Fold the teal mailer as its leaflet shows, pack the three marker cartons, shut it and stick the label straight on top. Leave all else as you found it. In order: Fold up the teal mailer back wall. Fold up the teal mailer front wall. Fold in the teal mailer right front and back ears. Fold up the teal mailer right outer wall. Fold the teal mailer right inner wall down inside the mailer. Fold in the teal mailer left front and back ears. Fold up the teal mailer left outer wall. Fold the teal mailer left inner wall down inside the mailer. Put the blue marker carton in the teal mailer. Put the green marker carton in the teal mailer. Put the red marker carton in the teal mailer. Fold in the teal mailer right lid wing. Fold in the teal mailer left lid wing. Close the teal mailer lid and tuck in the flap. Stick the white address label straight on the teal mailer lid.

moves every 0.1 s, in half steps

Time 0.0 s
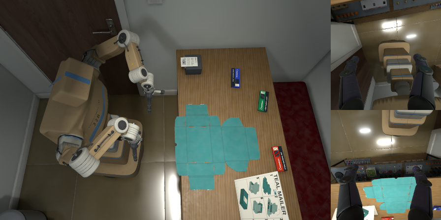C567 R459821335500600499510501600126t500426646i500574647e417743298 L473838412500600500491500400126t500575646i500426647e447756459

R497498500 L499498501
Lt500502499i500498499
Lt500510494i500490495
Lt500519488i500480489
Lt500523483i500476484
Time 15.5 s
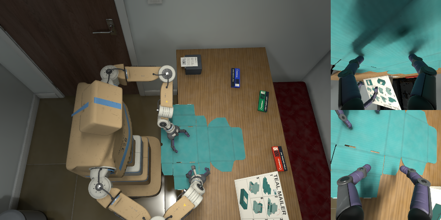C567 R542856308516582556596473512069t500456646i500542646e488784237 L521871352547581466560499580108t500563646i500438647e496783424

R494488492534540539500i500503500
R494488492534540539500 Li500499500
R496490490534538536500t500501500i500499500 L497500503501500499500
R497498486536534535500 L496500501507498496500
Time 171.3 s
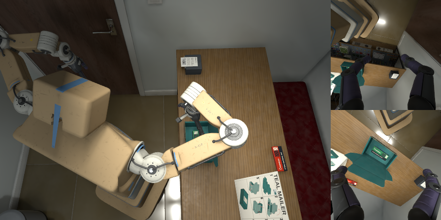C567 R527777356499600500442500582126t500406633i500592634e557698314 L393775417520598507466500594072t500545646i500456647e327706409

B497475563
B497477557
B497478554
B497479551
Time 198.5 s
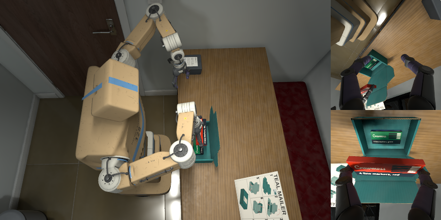C567 R544816353533594500501500600126t500419642i500580642e514738303 L519807426515598485570500571072t500545646i500456647e485739481

R497538497e501546501 L497538497e501542501
R497538497e501546501 L497538497e500542500
R497540497e501548501 L499540499e500546500
R497542497e501550501 L499542499e501548501
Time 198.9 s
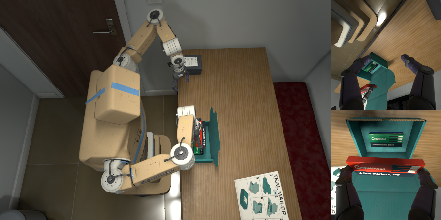C567 R544826353533594500501500600126t500419642i500580642e515747303 L519818426515598485570500571072t500545646i500456647e485748481

R497542497e500546503 L497542497e503546500
R497542497e500544503 L497540497e503546500
R497542497e501546504 L497542497e503548500
R496540499e501544504 L497540497e501546501
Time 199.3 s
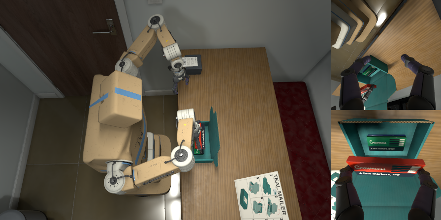C567 R544835353533594500501500600126t500419642i500580642e515757303 L519827426515598485570500571072t500545646i500456647e485757481

R496538499e500544503 L497538497e501544501
R497532497e501540501 L499532499e500542500
R499524496e501532501 L499524499e500534500
R497514497 L497514497e501522501
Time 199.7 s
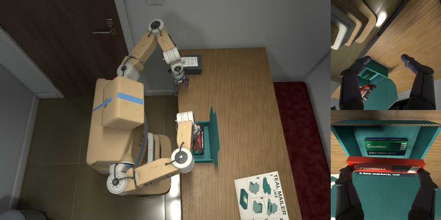C567 R544842353533594500501500600126t500419642i500580642e516764303 L520834426515598485570500571072t500545646i500456647e485765481

R499504499
hold
hold
L499498499
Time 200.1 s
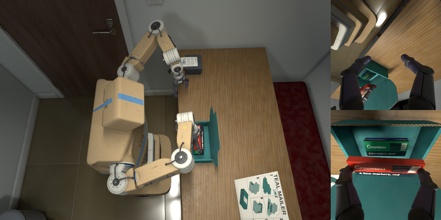C567 R544843353533594500501500600126t500419642i500580642e516765303 L519835425515598485570500571072t500545646i500456647e485766481

hold
R497506497500500497500
R499538496500496486500e499506507
R499570496500494475500e497514514
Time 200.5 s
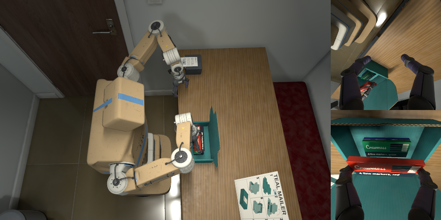C567 R545849353539592500499500600126t500419642i500580642e516766304 L520835426515598485570500571072t500545646i500456647e485766481

R500582494501494476500e499530518
R500572497503498483500e500542517
R499560496
R497538497500500497500
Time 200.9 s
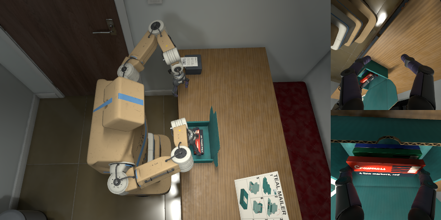C567 R545863353548588501498500600126t500419642i500580642e515773307 L520835426515598485570500571072t500545646i500456647e485766481

R496520499
R497508497t500510504i500486505
Rt500503501i500496502
Rt500499499i500501499
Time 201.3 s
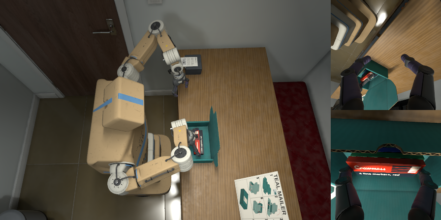C567 R545865353548588501498500600126t500418641i500582641e515775307 L519835426515598485570500571072t500545646i500456647e485766481

Rt500497498i500503498
Rt500494496i500505497
R497498500t500490493i500510494
Ri500509494
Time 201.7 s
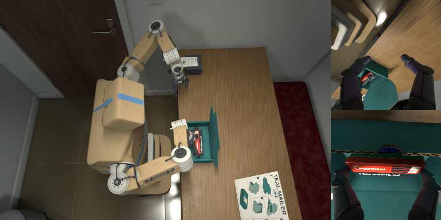C567 R545865353548588501498500600126t500410636i500589637e515775307 L520835426515598485570500571072t500545646i500456647e485766481

Rt500496497i500504497
Ri500501499
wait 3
R500492497t500499499i500502499
R501470499500500506500
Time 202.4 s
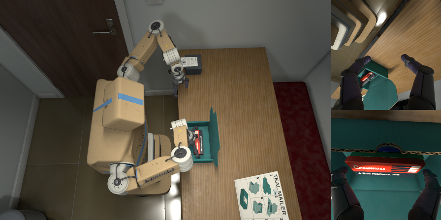C567 R545864353548588501498500600126t500407634i500592635e515775307 L520835426515598485570500571072t500545646i500456647e485766481

R500444497500500514500t500499500i500501500
R496426493500502523500
R489422489502504530500t500504503i500496502e498442479
R487440479503512528500t500505504e496442479 L497498492500498500500
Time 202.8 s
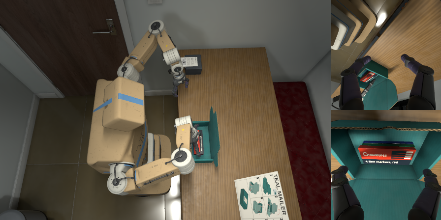C567 R544850351533594501500499600126t500409635i500591635e516766303 L520835426515598485570500571072t500545646i500456647e485766481

R487458470505518524500t500506504i500490506e496454479 L500500477500494500500t500504500i500496500e518486484
R488474463504522521500t500504504i500495504e498466476 L508506432501480501500e556458446
R488480461504522521500t500510507i500490507e498474473 L514510388501468501500t500506500i500494500e589432400
R491480458503524520500t500503501i500498501 L515512367503460503500e599430364
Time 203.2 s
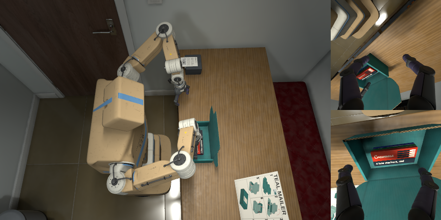C567 R542846345520598500514498599126t500415640i500585640e515757297 L521837413516598488561500579080t500549646i500452647e496758470

R491480461504524518500t500508504i500489505 L517512368503458503500t500505500i500494500e587454353
R488482463504524518500t500503502i500495503e502490469 L517516368500458503500t500504500e570474348
R488482463504522518500t500509505i500491505e498484470 L515518370499460501500t500505500i500494500e552484349
R487480462503522520500t500509503i500493503e500488469 L517520368499460501500t500504500e538500350
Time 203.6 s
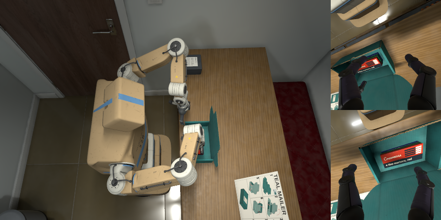C567 R540842337506600501532497595126t500424645i500575645e516754290 L526841384516599495532499595093t500555646i500445647e511750439

R488480461506522520500t500509502i500491502e502496463 L518522367500460503500t500505500i500495500e527518353
R491482461506524520500t500506500e502500460 L521528370500460503500t500504500i500496500e515534358
R494480460507524518500t500505500i500489500e501496459 L521530378499462501500t500504500i500496500e503540368
R495480462509524517500t500509500i500490500e500498458 L517524405497470500500
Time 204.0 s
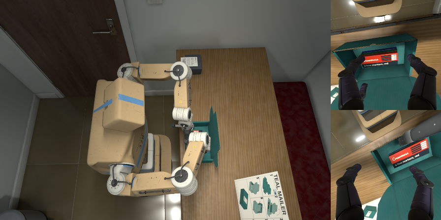C567 R538839329493600506548498588113t500434646i500563647e516753281 L531847358514599501505499600103t500560646i500441647e515755409

R497480463510522515500t500509500i500489500 L511516435497478500500
R498480462510522515500t500508500i500496500 L504508467
R500480463511522514500t500506500i500490500
R500480463513524515500t500506500i500496500
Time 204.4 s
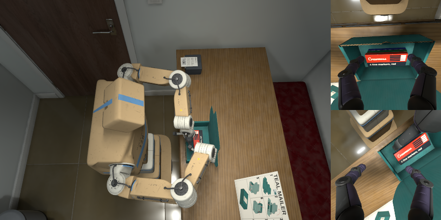C567 R538835321484597516562497578092t500444646i500553647e515753270 L532849352514599501498499600104t500561646i500440647e514758400

R498482462513524515500t500506500i500490500
R500482460511524514500t500507500i500495500
R501480462511524514500t500507500i500489500
R504476465519526513500t500507500i500490500
